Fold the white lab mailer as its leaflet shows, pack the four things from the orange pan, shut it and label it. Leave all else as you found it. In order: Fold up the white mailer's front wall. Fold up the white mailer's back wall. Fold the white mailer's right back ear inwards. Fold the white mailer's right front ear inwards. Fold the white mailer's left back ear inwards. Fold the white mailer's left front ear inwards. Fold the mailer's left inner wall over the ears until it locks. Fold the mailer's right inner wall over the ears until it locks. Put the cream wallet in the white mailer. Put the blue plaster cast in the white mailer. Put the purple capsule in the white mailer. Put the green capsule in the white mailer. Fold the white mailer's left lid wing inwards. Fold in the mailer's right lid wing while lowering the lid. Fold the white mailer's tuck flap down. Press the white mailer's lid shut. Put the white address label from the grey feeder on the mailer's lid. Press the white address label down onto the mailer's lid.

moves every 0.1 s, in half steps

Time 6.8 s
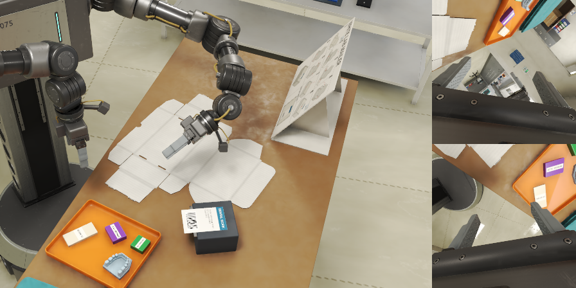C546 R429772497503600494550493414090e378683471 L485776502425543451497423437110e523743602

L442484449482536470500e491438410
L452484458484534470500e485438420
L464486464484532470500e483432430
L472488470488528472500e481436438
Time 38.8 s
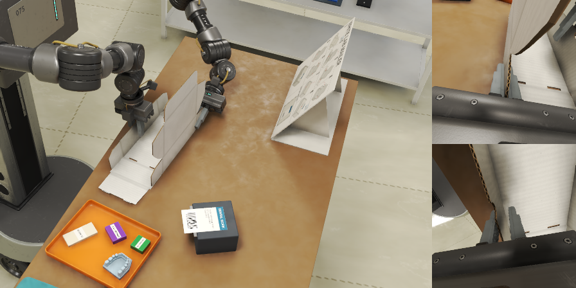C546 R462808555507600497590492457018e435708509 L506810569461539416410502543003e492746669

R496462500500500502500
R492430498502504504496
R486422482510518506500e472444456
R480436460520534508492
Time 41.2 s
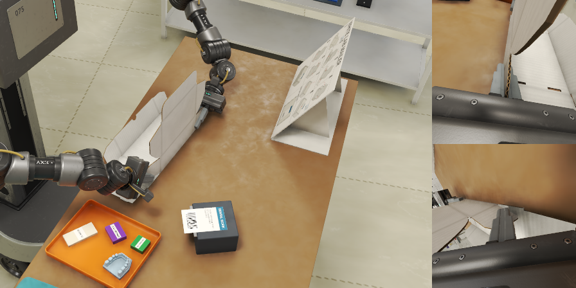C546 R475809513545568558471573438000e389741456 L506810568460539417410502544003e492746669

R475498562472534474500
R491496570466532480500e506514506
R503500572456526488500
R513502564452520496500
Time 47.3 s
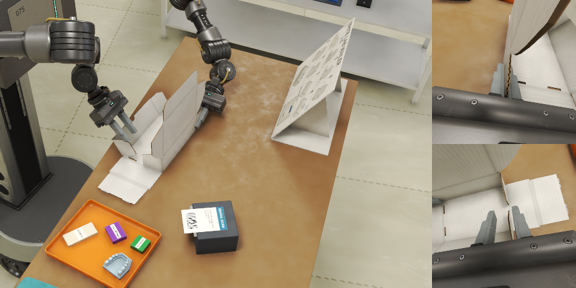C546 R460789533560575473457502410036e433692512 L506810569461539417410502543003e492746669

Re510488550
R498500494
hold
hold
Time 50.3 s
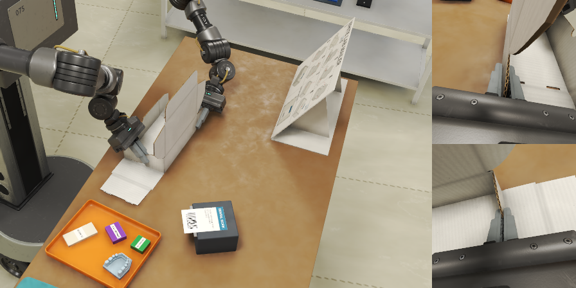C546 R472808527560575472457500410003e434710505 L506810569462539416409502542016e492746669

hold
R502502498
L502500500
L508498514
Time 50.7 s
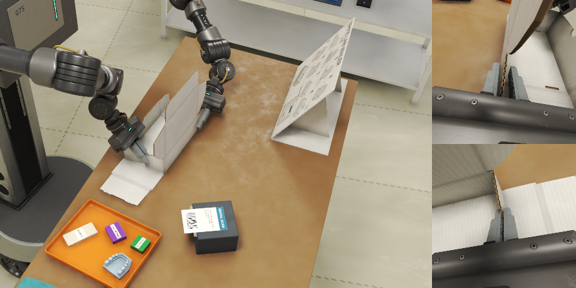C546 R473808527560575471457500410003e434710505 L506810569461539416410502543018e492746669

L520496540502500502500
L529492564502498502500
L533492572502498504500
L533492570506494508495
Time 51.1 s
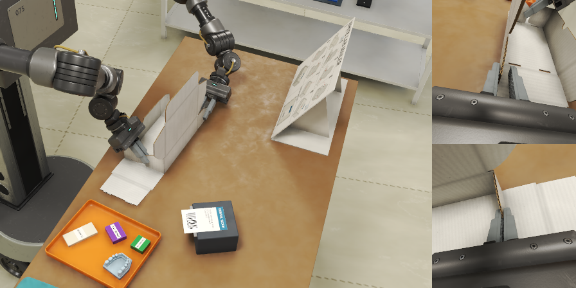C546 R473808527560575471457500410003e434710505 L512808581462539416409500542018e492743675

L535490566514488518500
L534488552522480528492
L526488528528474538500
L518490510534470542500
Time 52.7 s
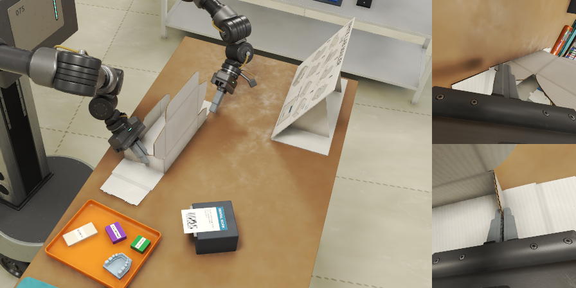C546 R473808527560575471457500410003e434710505 L519807582463566435471425441000e495734665

L438514481500480494500
L440510513492472478500
L440504515490464468500
L440500495494464462500
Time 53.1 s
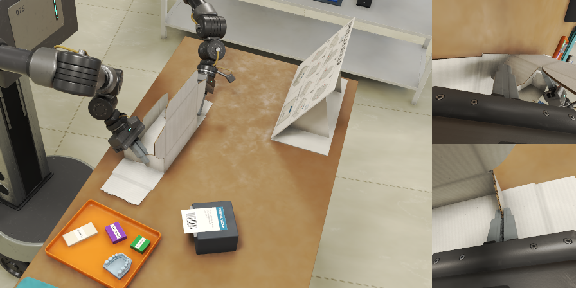C546 R473808527560575472458500409003e434710505 L507809583488568428472428437000e490742685

L440498473500466458500
L444498458510472458500
L452502452522478460500
L466502448530484460500
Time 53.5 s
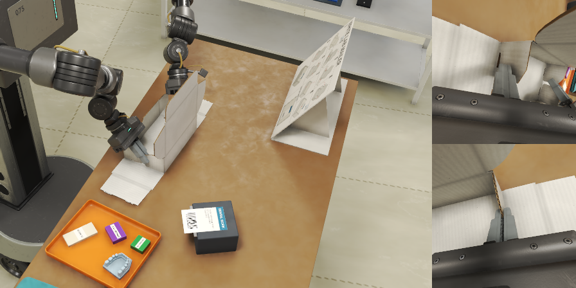C546 R472808527560575472457500410003e434710505 L497809575521574436466444425000e489746684

L482504446534488460500
L503500442532492464500
L523496438526494472500
L526494450516496480500
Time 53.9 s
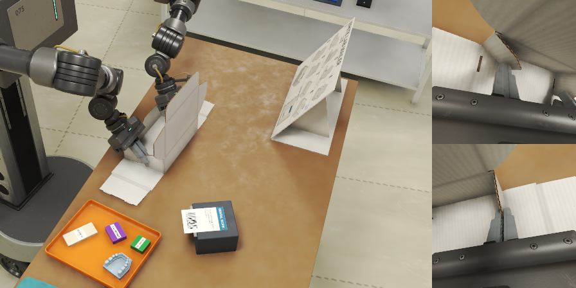C546 R473808527560575471456500410003e434710505 L498809563541578452461468414000e494743657

L516498474508498490500
L506500494
hold
hold
hold
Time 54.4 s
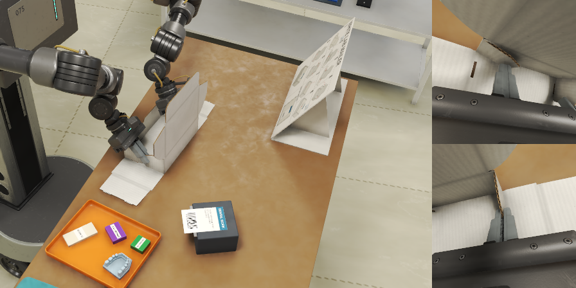C546 R473808527560574471456500410003e434710505 L499808561544577454460471413000e494742650

hold
hold
L496494534498506514500
L491488568496512528500
L491484592496516534500
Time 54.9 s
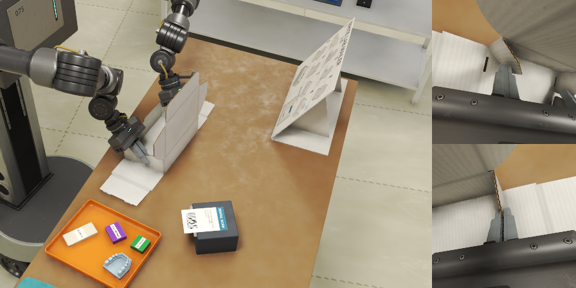C546 R473808527560574471456500410003e435710506 L498807570532581451460465415000e494740660

L489488594498516534500
L489492592504514530500
L489494588508512524500
L489498592510510520500
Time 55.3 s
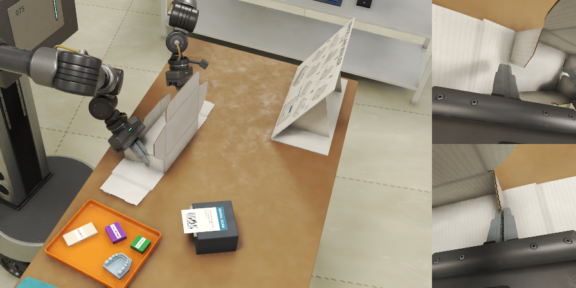C546 R473808527560574471456500410003e435710506 L496805588511587451460459418000e492736681

L483502594508508516500
L473506588508506514500
L459508580510506512500
L440508553510506508500
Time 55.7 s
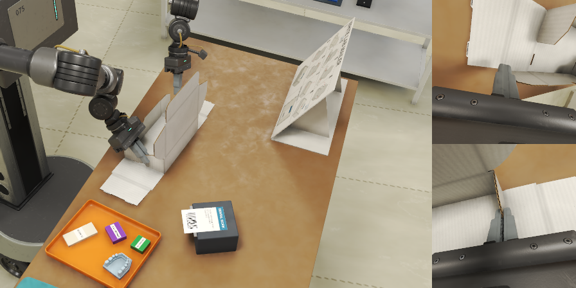C546 R473808527560574471457500410003e434710505 L489806606501590456460460418000e487734695

L426508523510504504500e500498502
L440506473e520498458
L465504436
L507502432500500500500
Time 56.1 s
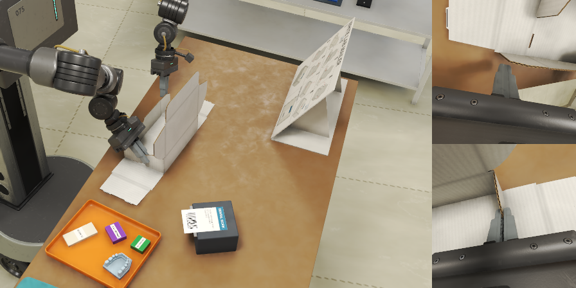C546 R473808527560574471456500410003e434710505 L479808599500591459459463417000e490734689

L538502450498498498500
L552502458496496494500
L542502454496496490500
L531500442496496490500
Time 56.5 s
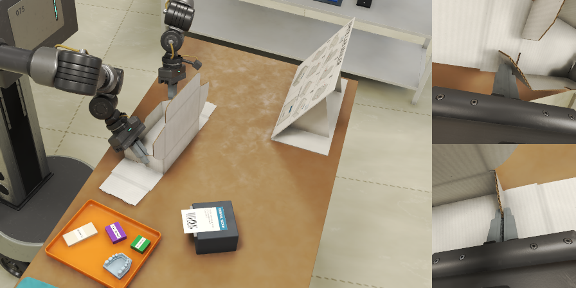C546 R473808527560574470456500410003e435710506 L488808590505590457459463417000e492735681

L519496434496496492500
L507494434
L495494438498498496500
L472496450
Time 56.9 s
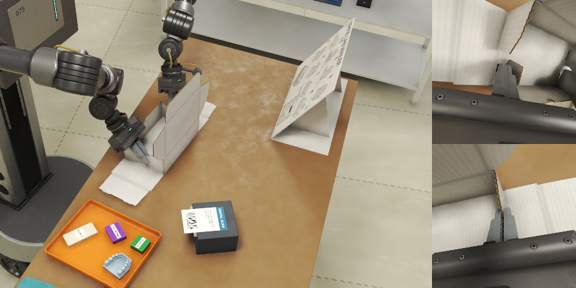C546 R473808527560574470456500410003e435710506 L488807578508589456459463417000e494736669

L450498462
L438498475
L438498485
L458496492
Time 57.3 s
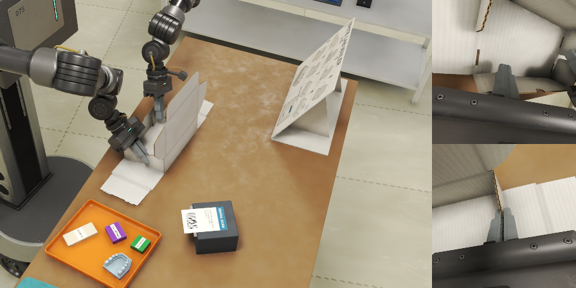C546 R473808527561574472458500409003e434710505 L477806573509589456459463417000e495737660

hold
hold
hold
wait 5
L504500504
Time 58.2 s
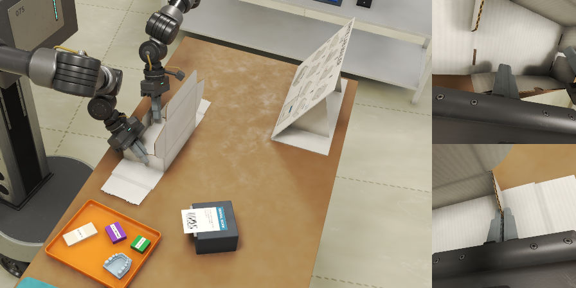C546 R472808527561575472458500409003e434710505 L476806573509589456459463417000e495737659

L532496522496502506500e498496552
L562490543490504514500e491496600
L579486557480504520500e479504632
L577482563470504524500e467510640
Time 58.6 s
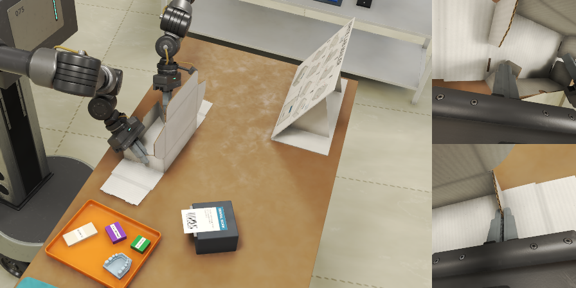C546 R472808527560574471457500410003e434710505 L485804579501587450461454420000e493737675

L565478565460504526500
L553474564450504528500
L549472566446502528500
L551472568444500529500
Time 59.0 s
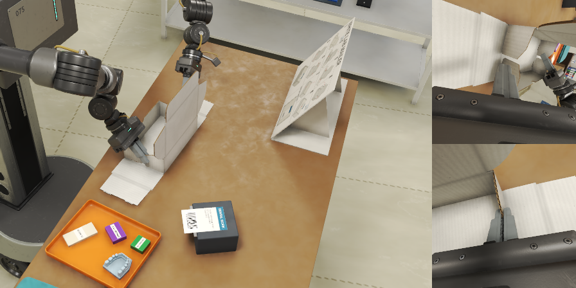C546 R473808527560574471457500410003e434710505 L498800593485565425471425441000e483741701

L549470568444500529500
L551470570442502529500
L551470570444502529500
L547472568446502528500
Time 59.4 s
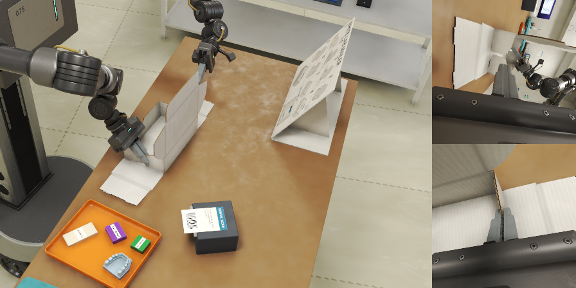C546 R473808527560574471457500410003e434710505 L508793607475527407487404475000e475746710

L530482546464502520500
hold
hold
hold
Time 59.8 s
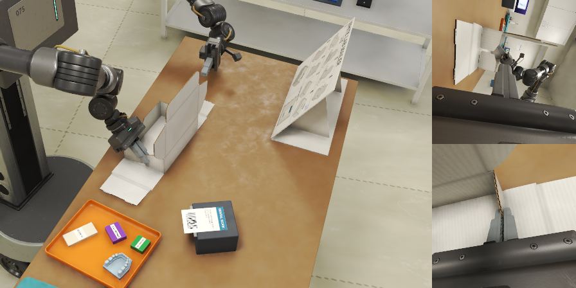C546 R473808527560574471457500410003e434710506 L512791614472510405495401491000e474751710

hold
hold
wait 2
L500502498
hold
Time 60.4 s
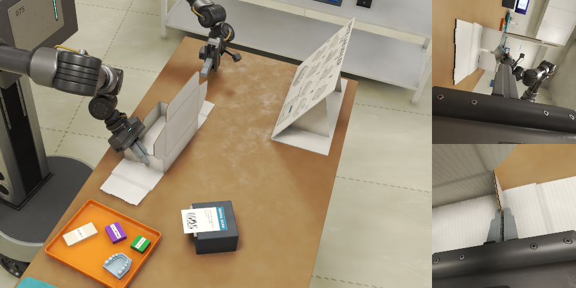C546 R473808527560574471456500410003e434710506 L512791613472510405496401491000e474751710

hold
hold
R498492496514500494500e478510446
R496482490528500486500e453520392
R494474484536500482500
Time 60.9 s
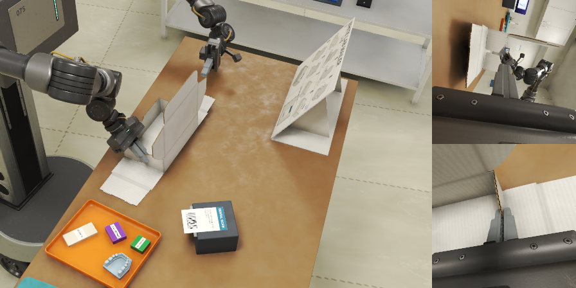C546 R472807526563574477457509410003e430712496 L512791614472510404496401491000e474751710

R494472484534500482500 L496498492
R496478492524500486500 L488500480
L480502464
L476504454
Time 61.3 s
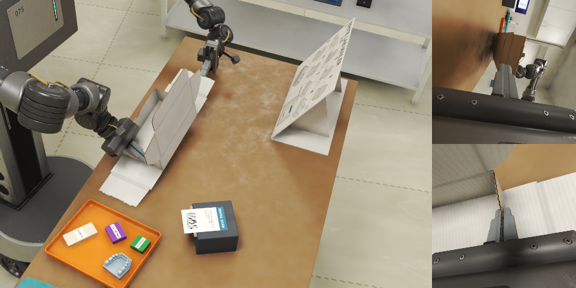C546 R471803524569571489458527413003e420714479 L510791609472510405496401490000e474752709

L476504450
L474502448
L474502446
L474502448
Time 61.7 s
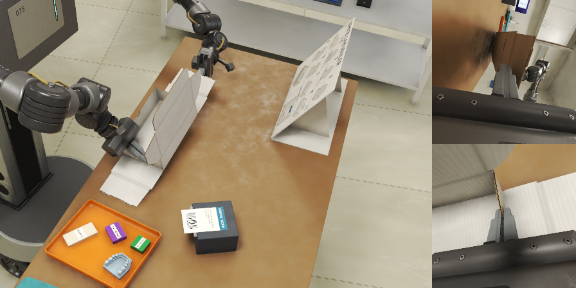C546 R472803524569571489458527413003e420714480 L505792599472510405496401491000e475755705

L476502452
R500500500500500500500 L486496470504498498500
R500500502498500500500 L494490488508496496500
R500502502 L500484498510496494500
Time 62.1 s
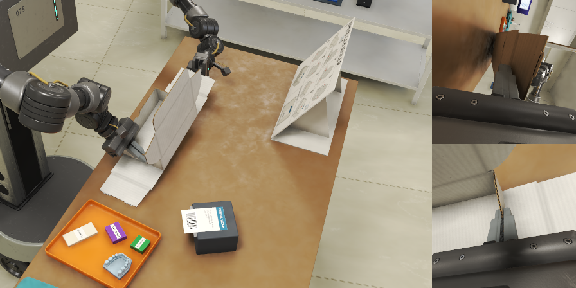C546 R472803524569571489458527413003e420714480 L502791592473513404495401488000e476756704

R500502502496498502500 L500484498510496494500
R500504502494500504500 L502488496510494492500
R500504502492500504500 L502494496514492490500
R500506504490500504500 L502502496514492490500
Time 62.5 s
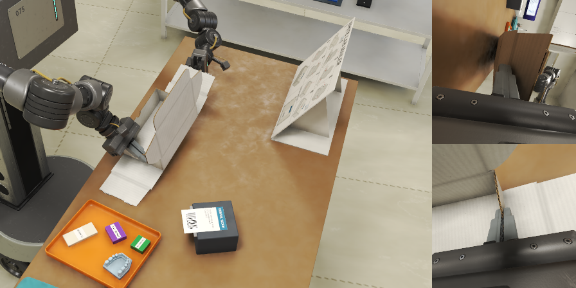C546 R472804525568572487458524413003e423714483 L502789591478522405490403480000e476752706

R502506504490498506500 L502510496516492490500
R502508504488498506500 L502518494516492490500
R502508504488500506500 L502516492516492488500
R502510504488500506500 L500516490516492488500e506488498
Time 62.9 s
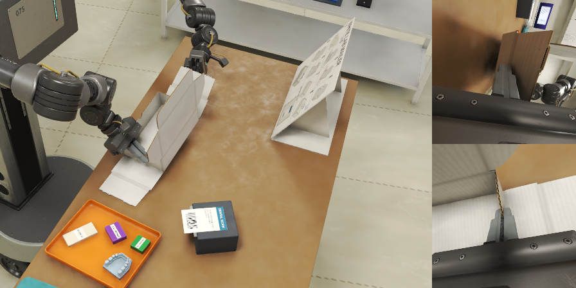C546 R472805525565573482457517411003e427713489 L503792591486534407484406468000e476750706

R502508506488498506500 L500516488516492488500e510484494
R502510506486498506500 L498518486516492488500e508492492
R500510506486498506500 L498520484516490486500
R502510506486498506500 L498522484516490486500
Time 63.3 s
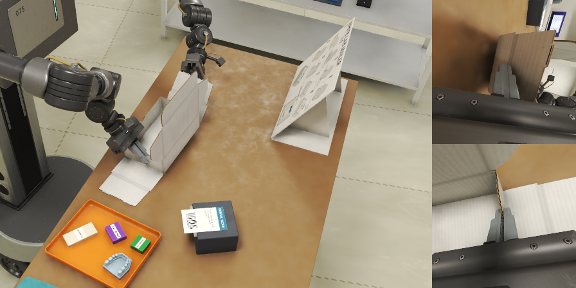C546 R473807526562574475456507411003e431713497 L503796588495545411479412457000e478748705

R500510506486496506500 L496522484514492488500
R500506506490496504500 L498514488510494492500
hold
hold
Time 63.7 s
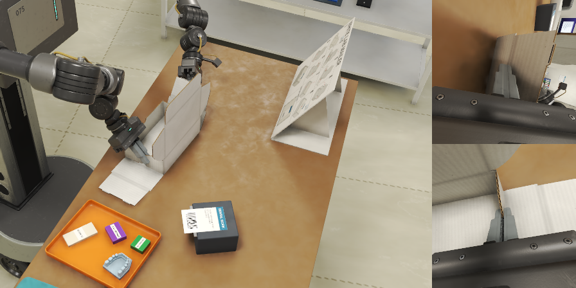C546 R473808527560574470455500411003e434714503 L502799586501552415476417449000e479749703

hold
L512494486502498496513
L522486476504496490533
L522472474510494484500
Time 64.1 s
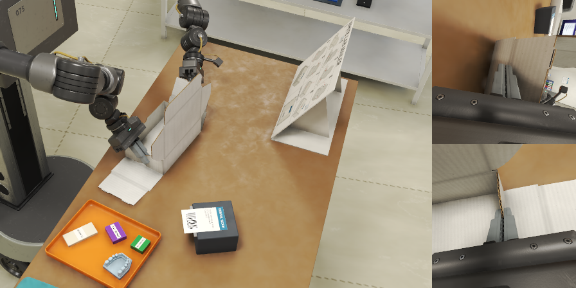C546 R473808527560574470455500411003e434714503 L505797584505554416473420447008e480748701

L512464478514492482540
L502462474518490480533
L494468468520492480520
L488482462522496482500
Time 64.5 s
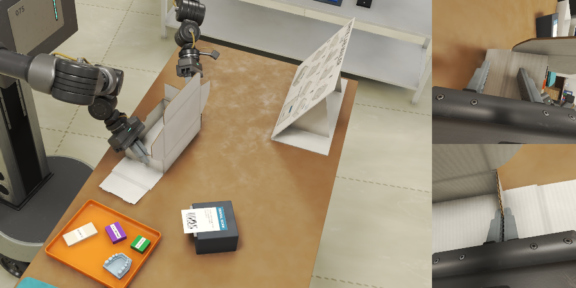C546 R473808527561574471456501410003e433714502 L505791579517563424466432436049e485744695

L484496460522496484500
L482510460522498486500
L480518462524500486500
L480524470524502488500
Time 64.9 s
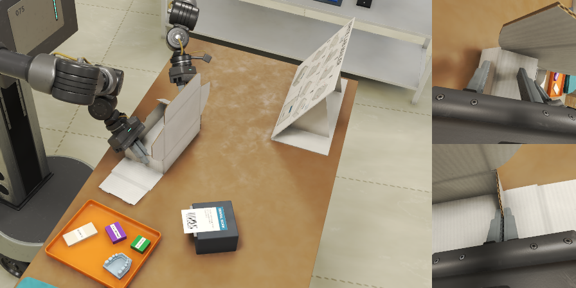C546 R473808527560574471456500410003e434714502 L502792571525572435460446425049e491741680

L482528482520500488503
L482530490518500490500
L484530494518500492500
L486530494522502490500e511480436
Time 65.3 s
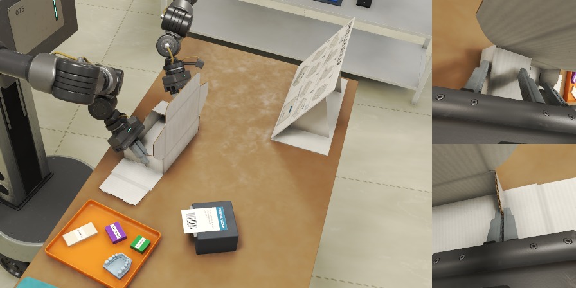C546 R472808527560574471457500410003e434714503 L499797570531577445457460419053e494740669

L488530494528502488497e513476424
L492528494530502488500
L494528494528500488492
L496532498528500488500e501474416
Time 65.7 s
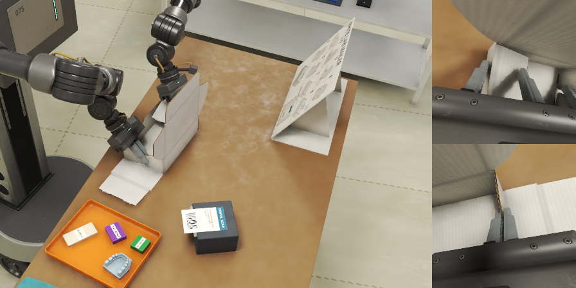C546 R472808527561574471457500410003e434714503 L498801569539583461454481413053e496734654

L500534502528500488484e499464418
L504536506526500488500e495466426
L500536504522502490500e491474434
L500528502514502496500
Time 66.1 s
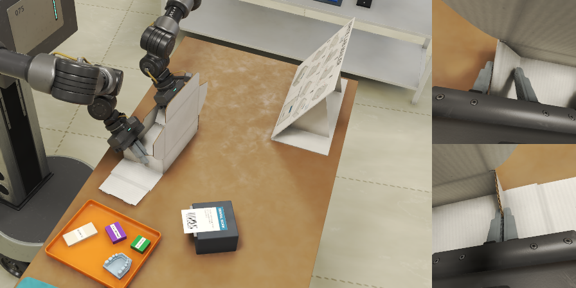C546 R472808527561574471457500410003e434714503 L499806570548584475453501412038e495727638

L500516502510500500490
L502510506516500496487e492474456
L502508508524502490490e483452426
L502504506520502490490e485458438
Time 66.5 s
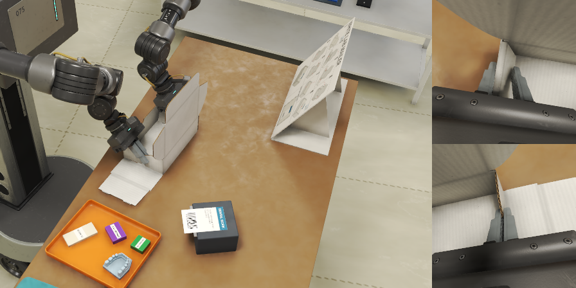C546 R472808527561574471457500410003e433714502 L500807572552584484453513413028e493721629

L502502508510500496490e490470472
L502504508500500504490e502482500
L502506508494500508500e506488524
L502502506488500508490
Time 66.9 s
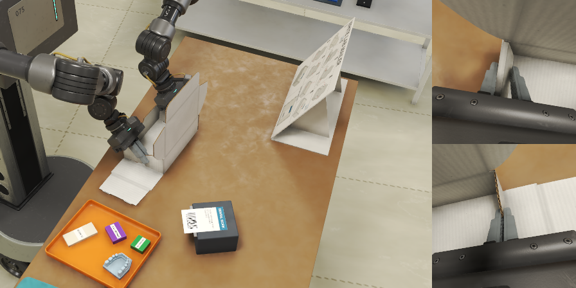C546 R472808527561574471457500410003e434714503 L500806573549585481453508412022e493717630

L502498502486500510490
L502498500490500506490
L500500500496500502491
L498502498500500500492
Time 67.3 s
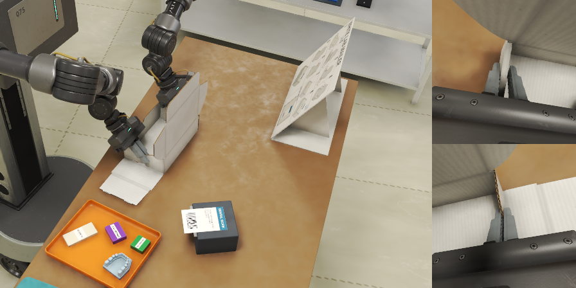C546 R473808527561574471457500410003e434714503 L500806573546585475453500412015e495718637

L498500498502500500492
L498500498502502500493
hold
hold
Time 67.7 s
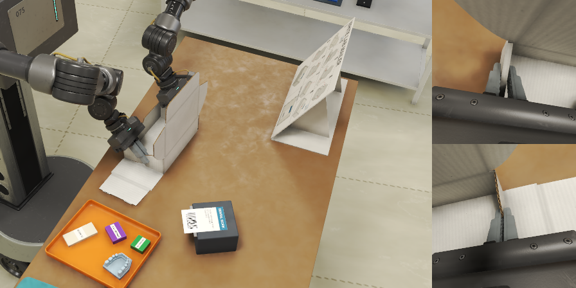C546 R473808527561574471457500410003e434714502 L500806573546585476453500412013e495717637

hold
hold
L496504496508502494510
L496506494516502490513
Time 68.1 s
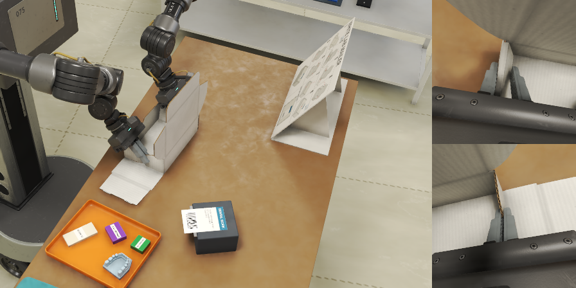C546 R473808527561574471457500410003e434714503 L500806573548585478453504412026e494717636

L498506494522500488500e477478426
L498504496520500490490e475470426
L500500498512500494490
L500500502504500498490
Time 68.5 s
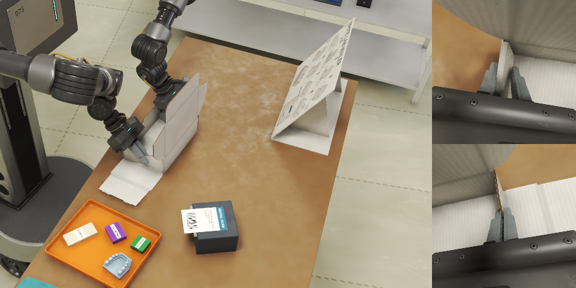C546 R472808526561574471457500410003e433714502 L500807573552584487453516413022e491713623

L500500502494500504490
L500500500488500506490
L500498500482500510490
L500496500482500510490
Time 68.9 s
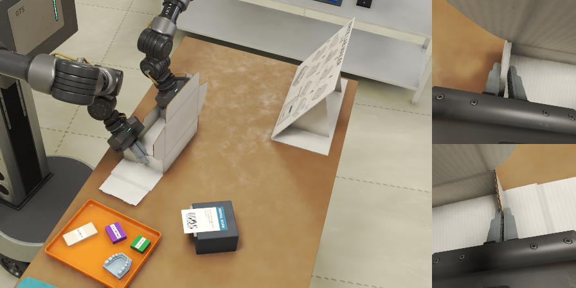C546 R472808527561574471457500410003e433714502 L500806573548585479453504412012e493714631

L500498498488500506493
L498498496496500502494
L496498496500502500495
L496498496500502500495
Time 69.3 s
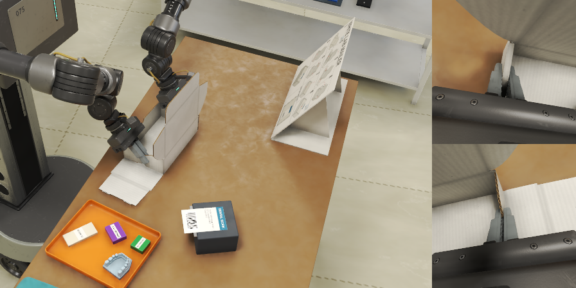C546 R472808527561574471457500410003e434714502 L501806573547585477454501411009e494714635

hold
hold
L496508496498504502506
L496518496
L496526498
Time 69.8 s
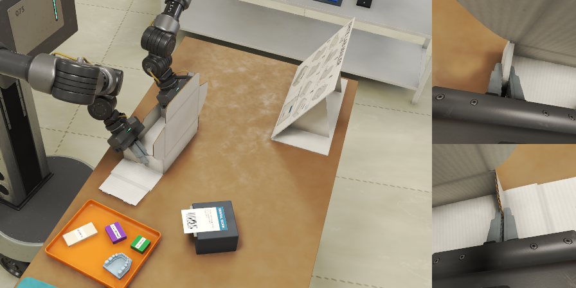C546 R472808527561574471457500410003e434714503 L501807573547585476454501411009e494715635

L496536498
L496536498500502502506
L496536498
L498530496
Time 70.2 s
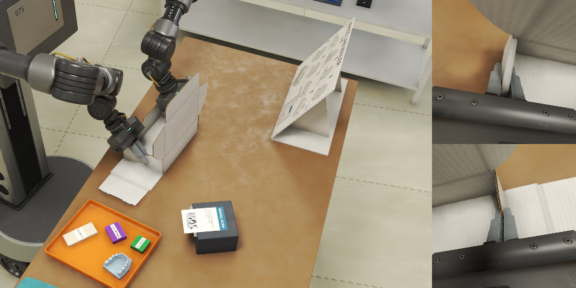C546 R472808527561574471457500410003e434714502 L500810574547585477454501411010e494718635

L498532496e500520500
L498530496498504500500e500516500
L500524496
L500506496
